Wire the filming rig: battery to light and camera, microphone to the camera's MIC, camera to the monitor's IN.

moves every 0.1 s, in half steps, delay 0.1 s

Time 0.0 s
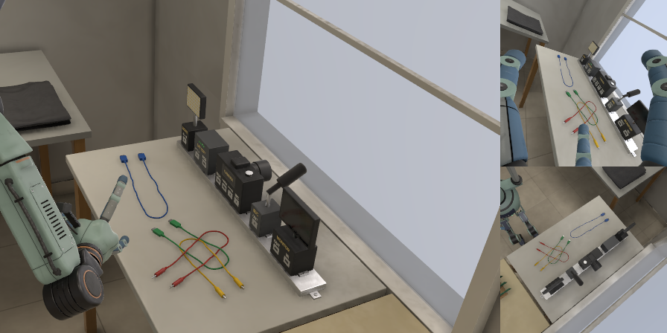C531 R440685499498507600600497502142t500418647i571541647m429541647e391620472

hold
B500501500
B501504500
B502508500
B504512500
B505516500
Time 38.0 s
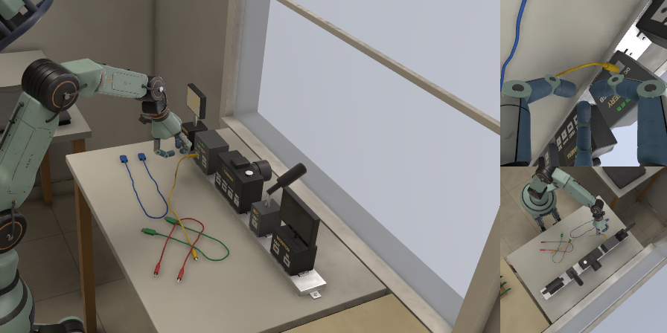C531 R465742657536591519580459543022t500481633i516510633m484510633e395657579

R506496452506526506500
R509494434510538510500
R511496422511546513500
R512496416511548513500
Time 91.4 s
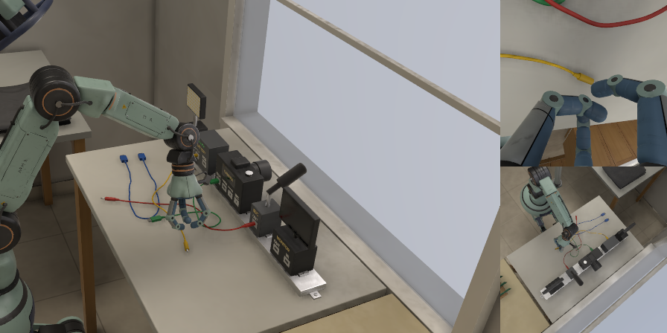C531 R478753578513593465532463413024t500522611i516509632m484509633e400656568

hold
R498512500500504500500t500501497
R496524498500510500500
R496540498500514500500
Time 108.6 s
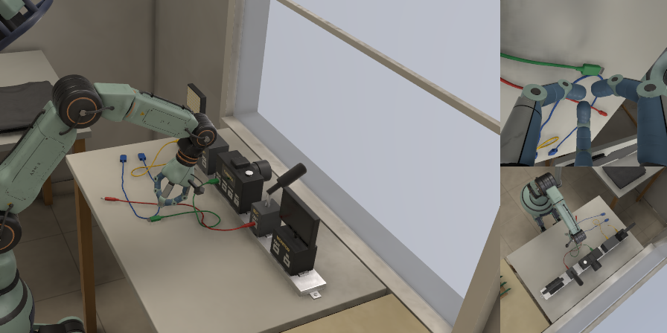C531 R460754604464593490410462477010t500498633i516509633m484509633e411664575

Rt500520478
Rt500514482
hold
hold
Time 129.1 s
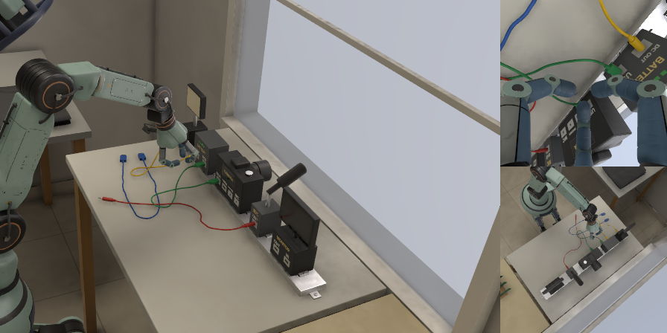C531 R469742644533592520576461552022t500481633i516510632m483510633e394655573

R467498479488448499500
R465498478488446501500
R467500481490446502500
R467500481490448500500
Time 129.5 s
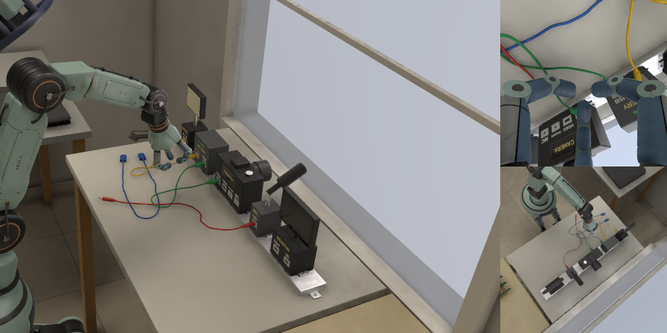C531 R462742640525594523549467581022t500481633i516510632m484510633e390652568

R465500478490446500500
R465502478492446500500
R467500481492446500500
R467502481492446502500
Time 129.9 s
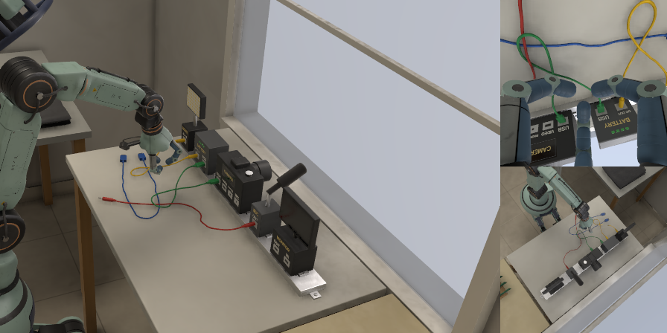C531 R454742635516596525514473595022t500481633i516510632m484510633e387651564

R467502481492446502500
R467504481492446504500
R467504481494446504500
R467506481496444506500
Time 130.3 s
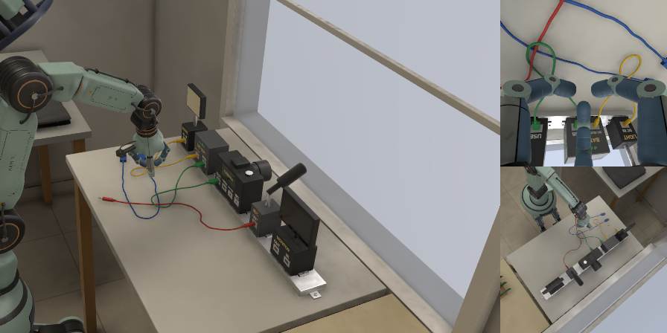C531 R446743631504597524475478594022t500481633i516510632m484510633e385650562

R467506483496446506500
R469506483496446506500
R469506483496446508500
R467508481498446510500
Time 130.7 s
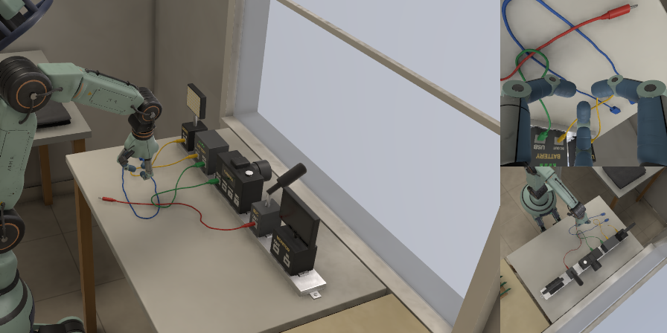C531 R439744627491598520440479577022t500481633i516510632m484510633e385650562

R467508481499446512500
R469508483499448512500
R469508483501448512500
R469510483505448514500
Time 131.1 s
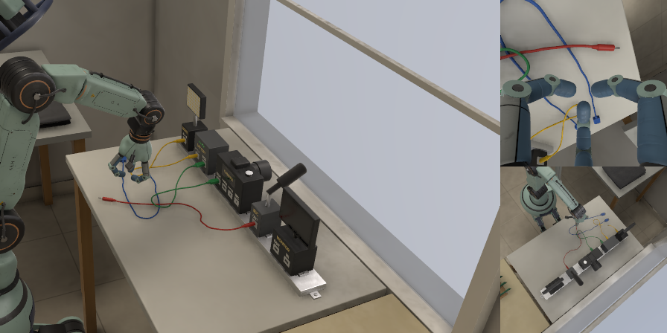C531 R431746623476596513417473548022t500481633i516510632m483510633e386650563

R471520483505452514500
R475530487505460512500
R484532491504476508500
R494528496502490502500
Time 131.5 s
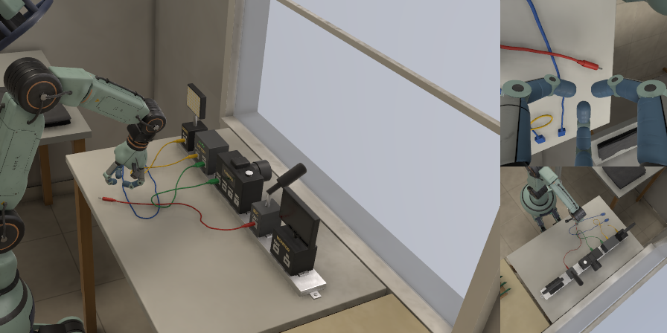C531 R425750620464593507409463518022t500481633i516510632m483510633e389652566

R498518498
R498506500500500500500
R500500500
hold
Rt500506504
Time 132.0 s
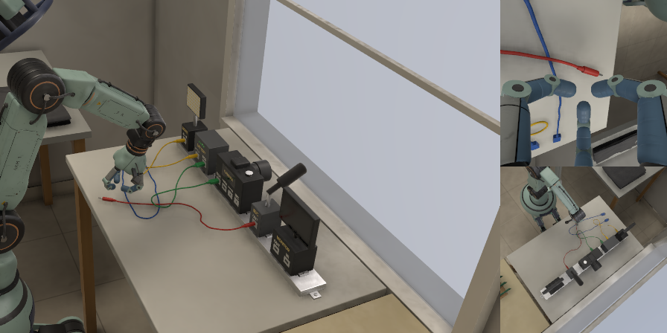C531 R424753619463593506409462516022t500481633i516510632m483510633e391652567

Rt500515503
Rt500521495
Rt500525483
Rt500524480
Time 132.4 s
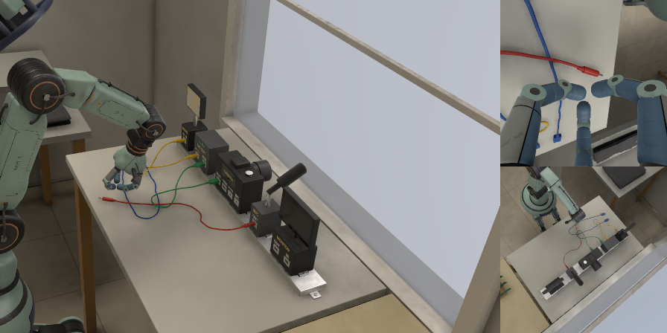C531 R424753619463593506409462516011t500498632i516510632m483510633e391652567

Rt500522478
Rt500518480
hold
Rt500505493
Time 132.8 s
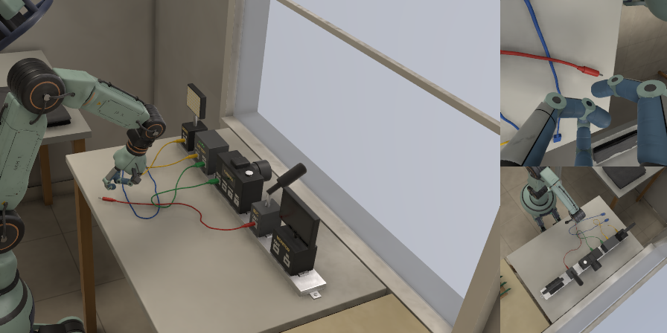C531 R424753619463593506409462516026t500525606i516510632m483510633e391652567

hold
hold
R498512498t500500499
R498526494t500501500
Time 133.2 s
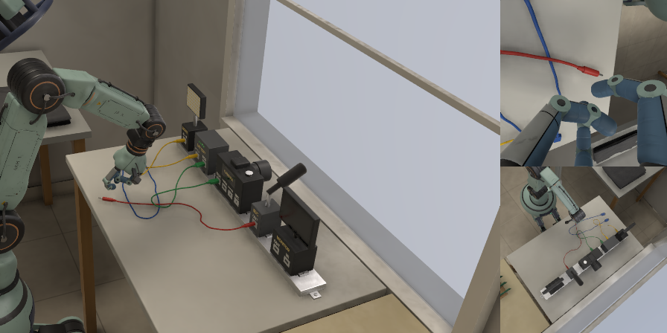C531 R424754619463593506409463516028t500528602i516510632m483510633e391652567

R496542492500498500500
R496550492500498498500t500500501
R496544494
R498530496t500499498
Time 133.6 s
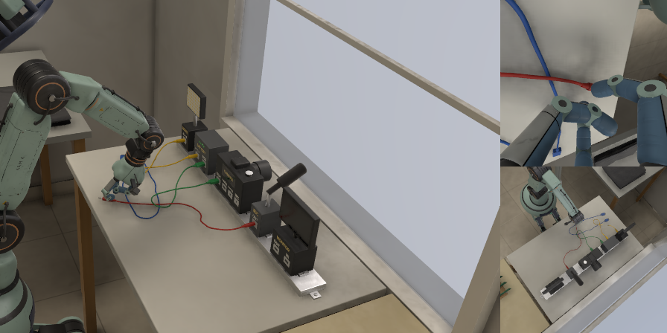C531 R424763618463593506408463515028t500529602i516510632m483510633e393653569

R500516500
R500506500
hold
hold
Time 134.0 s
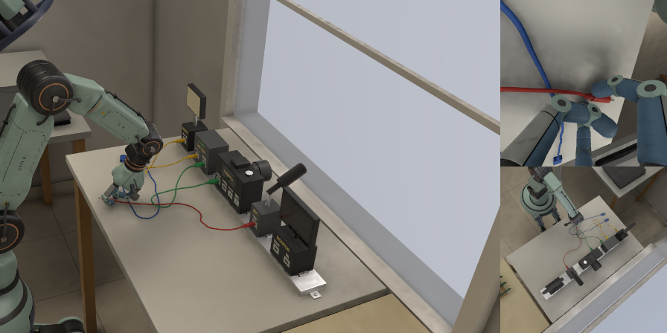C531 R423766617464593506408463515028t500528600i516510632m483510633e395654570

Ri493496502m507496502
Rt500500501i493496501m507496501
Rt500500502i489493491m512493491
Ri488493491m511493491
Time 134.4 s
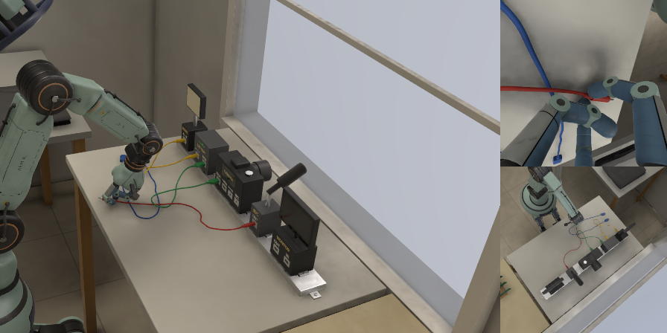C531 R423766617464593506408463515020t500528601i511507634m489507634e394654570

Ri489493490m509494492
Rt500500498i488496490
Ri488498489
Ri488500491m508499496
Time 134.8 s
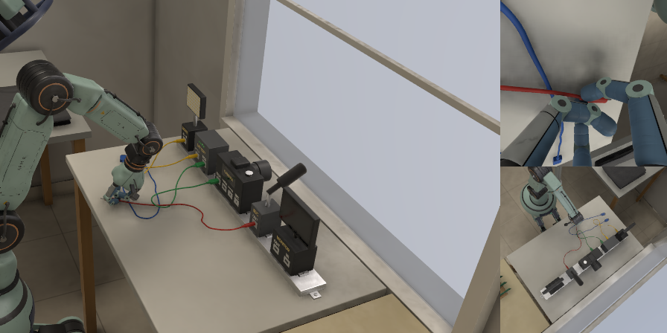C531 R423766617464593506408463515014t500528601i508501629m491501629e395654570

hold
hold
R500488500t500500501m509500496
R502472500
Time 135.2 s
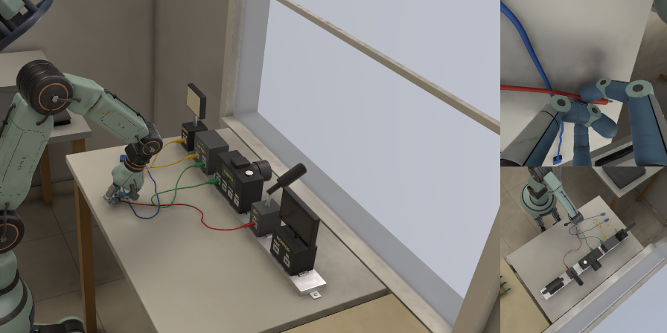C531 R423766617464593506408463515014t500528600i508501628m491501629e395654570

R508456498498508498500
R516448497496518494500
R528458493494530490500
R540474492493542486500
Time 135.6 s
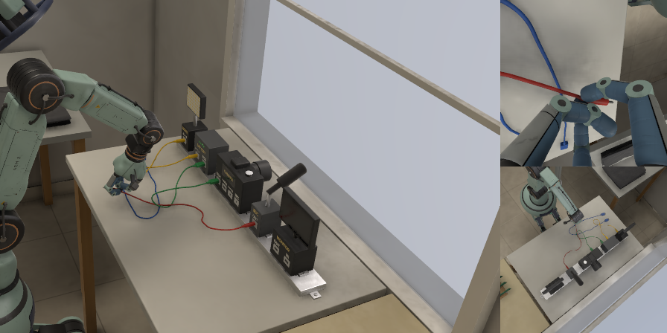C531 R426756617467594507409467524014t500528601i508501628m491501629e391652566

R544488490493548484500
R544492490495550484500
R544494490497550486500
R546494490499550486500
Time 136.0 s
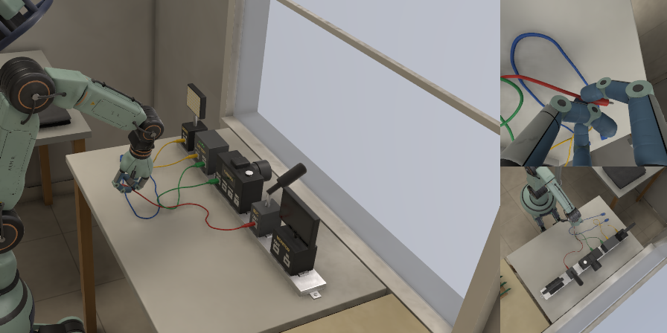C531 R436753615482598512421478557014t500528601i508501628m490501630e387650563

R545494488499550486500
R545494488501550486500
R544494490503552488500
R544496490505552488500
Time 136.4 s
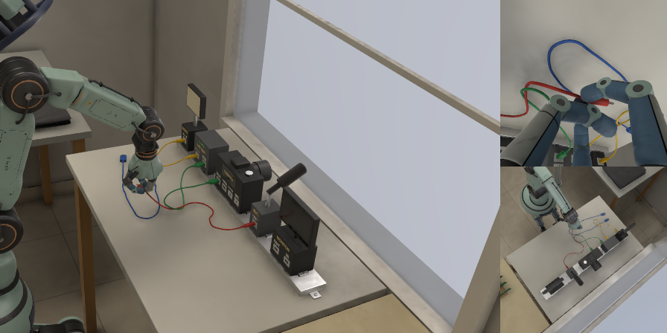C531 R446752613497599516446485583014t500528601i508501628m490501630e385650561

R546496490506552490500
R547496488506550492500
R547498488508550494500
R546500490508552494500
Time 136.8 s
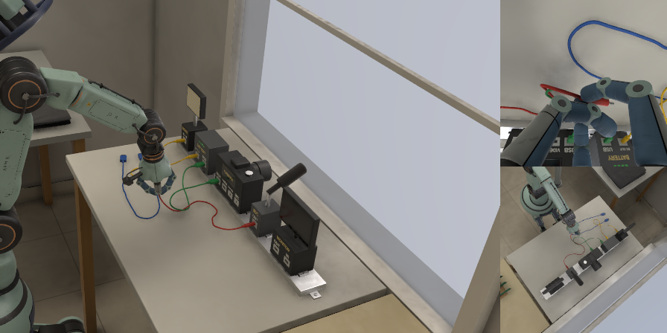C531 R457751610510598519480483597014t500528601i508501628m490501630e384649561

R546500490508552496500
R548500490510552496500
R548500490512552497500
R549502488512550499500
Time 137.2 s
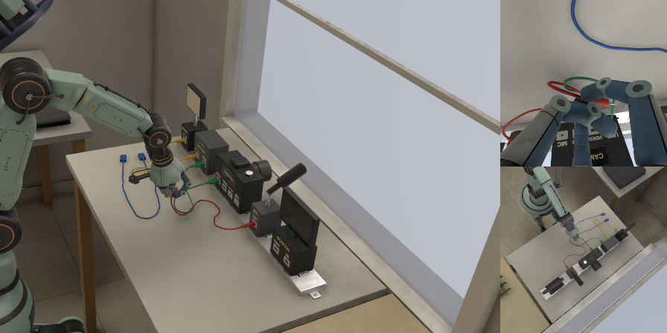C531 R467751608521596520518476595014t500528601i508501628m490501630e386650562

R549504488512550501500
R548504490512550501500
R548504490512552501500
R548504490514550501500
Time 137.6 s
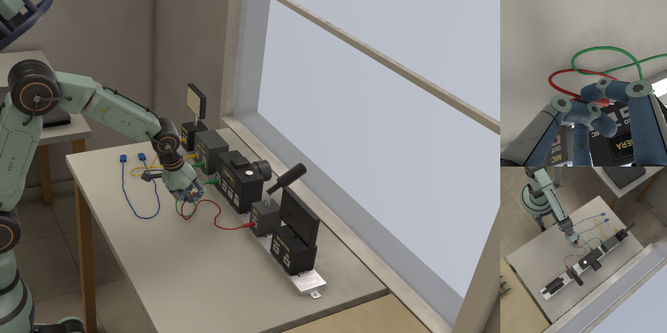C531 R478752606528594520552468579014t500528601i508501628m490501630e390652563

R550504490516550501500
R550506490516550501500
R552520498514542501500
R552532504510532498500
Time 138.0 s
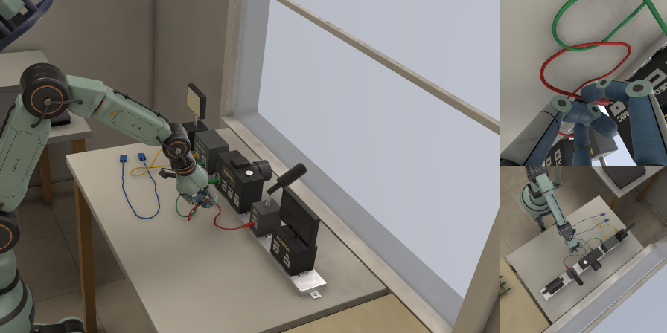C531 R489753604534592519577461551014t500528601i508501628m490501630e396654565

R540532508506518500500
R524522507
R510512504
R502504502500500498500
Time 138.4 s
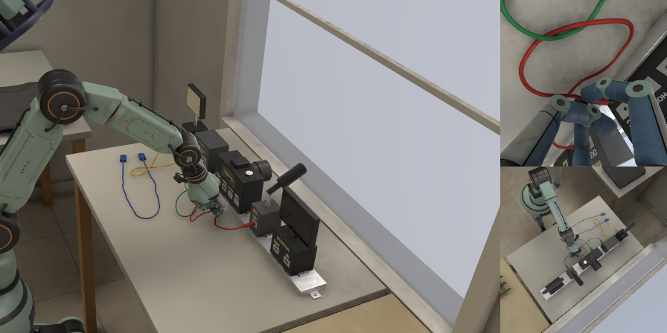C531 R497759605536592518582460541014t500528601i508501628m490501630e404658568

hold
hold
hold
R506492502498500502500
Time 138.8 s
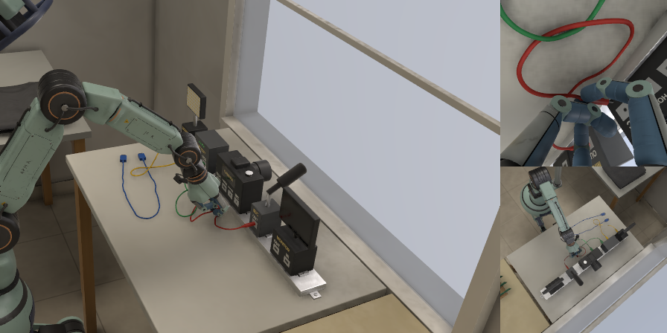C531 R497759605537591518582459541014t500528601i508501628m490501630e404658568

R510486504496500506500
R516484507496500508500
R518484509496500508500
R518490509
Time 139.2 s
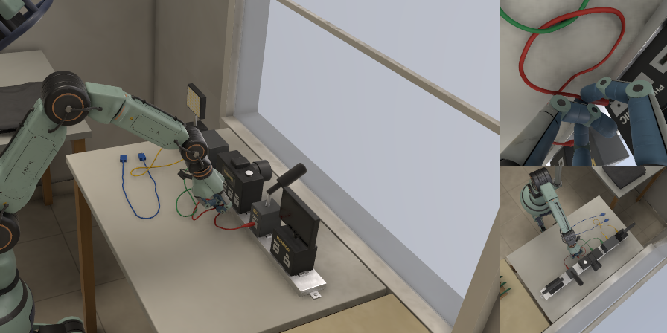C531 R499756606533593516583464542014t500528601i508501628m490501630e406659569

R516498509
R516500509502500496500
R516498509504500494500
R518500509506500490500
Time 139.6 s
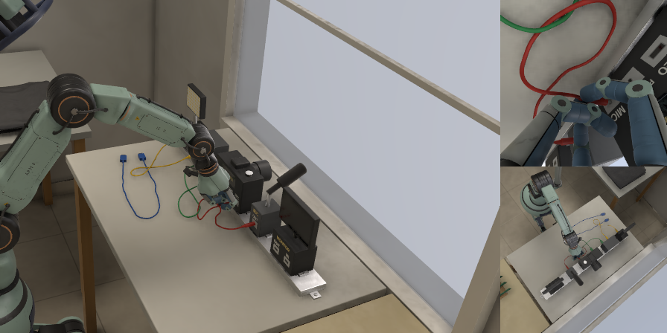C531 R502756608533593516583464541014t500528601i508500628m490500629e409661570

R520500511507500486500
R520500511509500482500
R520498511509500482500
R522500511509500484500t500500499
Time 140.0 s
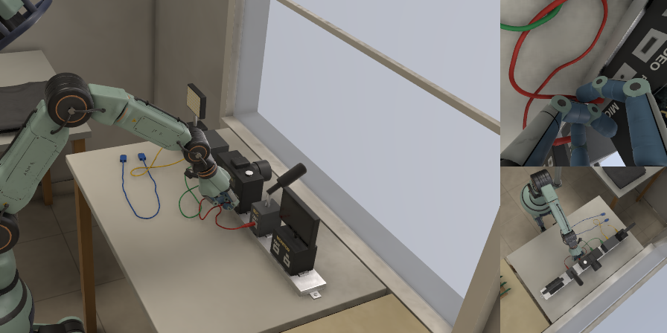C531 R505756609542588521579453539016t500528601i507495625m490496627e408661570

R522500511507500486500t500501500
R520500509t500500501
R512500505i493504498
R506500502t500500502
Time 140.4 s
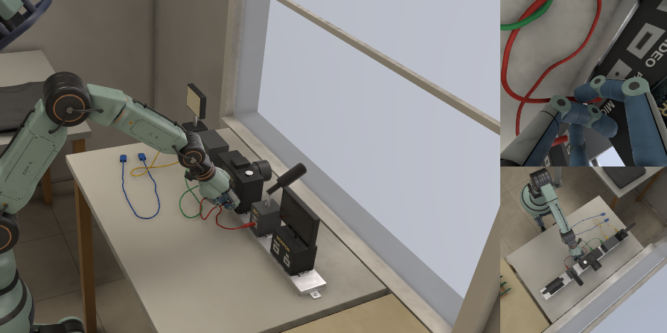C531 R507755610548585524576447537017t500528601i507494624m490494625e407660569

R498500498t500500501m506505500
R490500496
R486500493
R490500494t500499498
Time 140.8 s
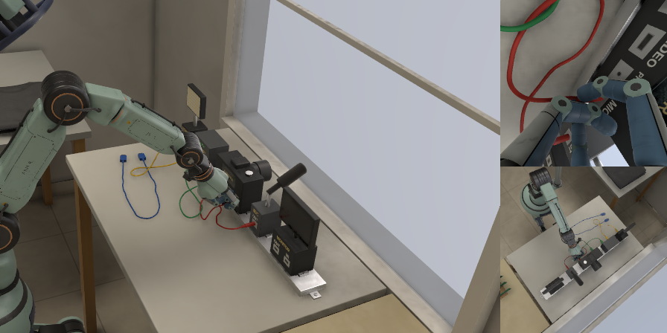C531 R505755609548584524576446537015t500528602i507498627m490498628e406659569

R494500496m507499496
R496500498i492499494m507499496
Ri492500495m507500497
R496498498t500490514i504505505m499504504
R496488498t500464529i511510505m492509504
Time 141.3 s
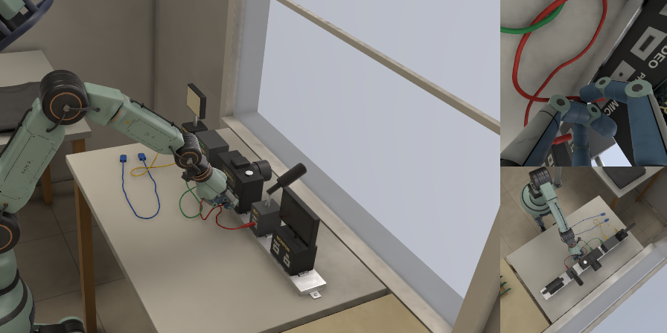C531 R505755609548584524576446537014t500527600i508500628m490501629e405659568

R494476496t500460528i512512505m491510504
R493462488500500502500t500468518i510511503m492510502
R485456475496498508500t500477509i503504500m497504500
R478458459491498514500t500489504i498499499m501500499
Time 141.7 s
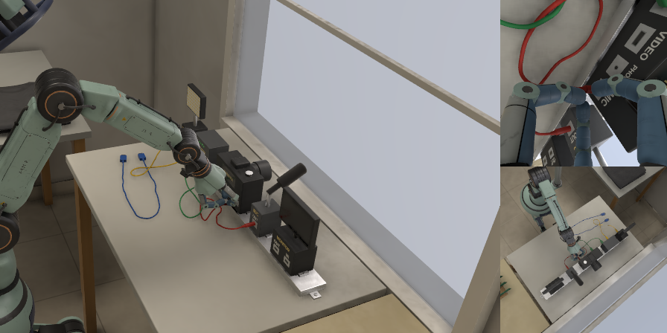C531 R503750608547585524576447537019t500490630i518511634m483510634e402657567

R474464449491496516500t500496501i497497499m502498499
R480478457493496514500t500501499
R487486473494498510500t500502499
R495494488
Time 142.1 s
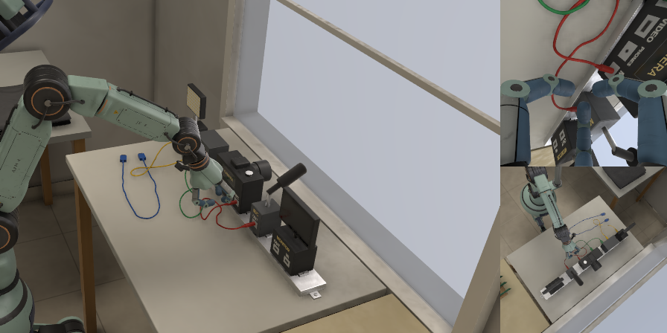C531 R498743598538590520580457542024t500480633i517510633m483510633e397654564

hold
hold
hold
R492500508500496500500
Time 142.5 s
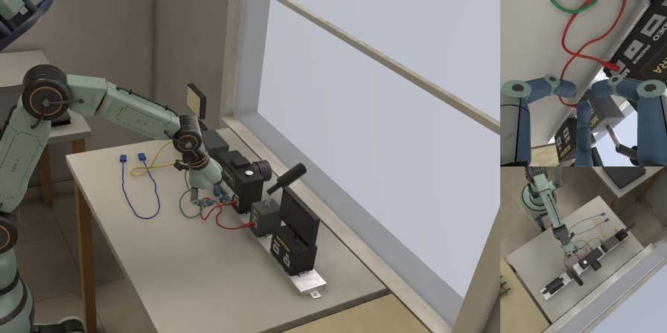C531 R497742597536591519581459543022t500481633i516510633m483510633e397654564

R481500517498492500500
R467496533496484500500
R450496550494478500500
R433494565494470500500
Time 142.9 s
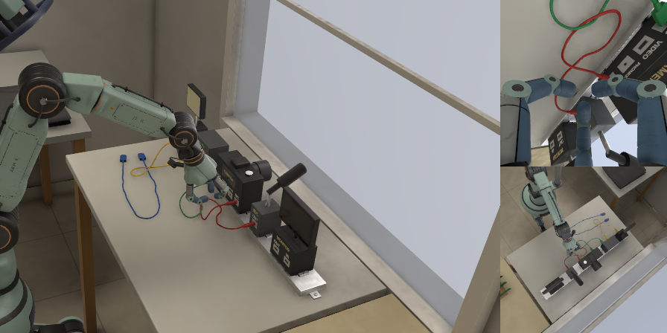C531 R492742602535592520576460551022t500481633i516510633m483510633e395653564

R421494577494464500500
R416494582494462500500
R414496584494462500500
R414498582494460502500
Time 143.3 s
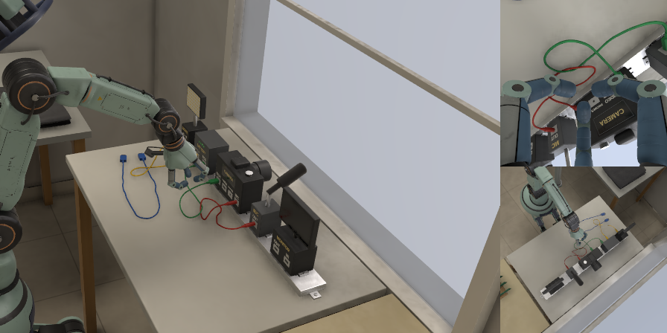C531 R475741619530592523560462570022t500481633i516510633m483510633e388651563

R414500582496460502500
R416502582498460504500
R416506582498460504500
R416510582500460506500
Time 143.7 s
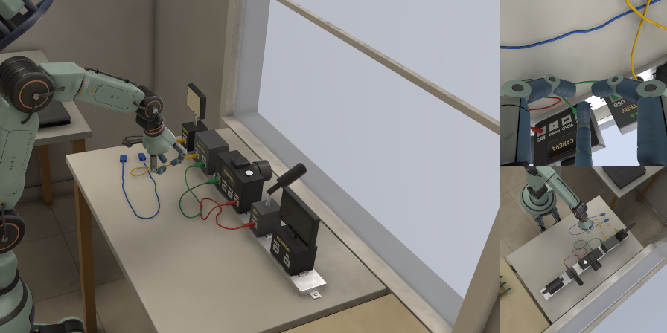C531 R457741636522594528537466586022t500481633i516510633m483510633e386650563

R414514582502458508500
R416516582502458508500
R418516583504458508500
R423516579506462508500
